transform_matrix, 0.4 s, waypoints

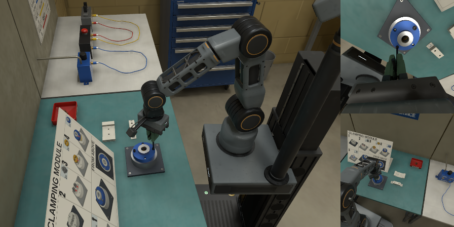R 395 72 136, -1 0 -100, 84 -54 0, 5. Base. Camera 390 777 903, -5 -73 -68, -100 3 4
matrix: 0.538 0.843 -0.007 0.395 0.843 -0.538 -0.004 0.072 -0.007 -0.004 -1.000 0.136; gripper: 0.005
base: 0.000 0.000 0.000

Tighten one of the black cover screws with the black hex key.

matrix: -0.277 0.961 -0.001 0.395 0.961 0.277 -0.007 0.073 -0.007 -0.003 -1.000 0.139; gripper: 0.000
